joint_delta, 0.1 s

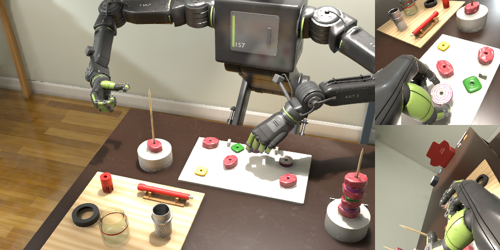R joints 80 81 -100 100 -141 -33 -41, 510 -284 212, 18 98 13, 98 -17 -6, 34, tips 16 13 109, 15 81 110, 7 43 74, -10 40 66, -21 39 60. L joints 71 58 -78 118 79 -48 34, 428 108 64, -20 -32 -93, -85 53 0, 23, tips 15 -20 124, 15 -72 125, 7 -44 69, -10 -40 61, -21 -39 55. Torso joints 287. Base. Camera 1466 360 917, -74 -34 -59, -38 92 -5

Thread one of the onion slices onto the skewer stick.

R500500500500500500500499t500501501i500500500m500500499r500500499l500500499 L551449526480525441533485t500493499i501506499m500500498r500499498l500500499 B500500500
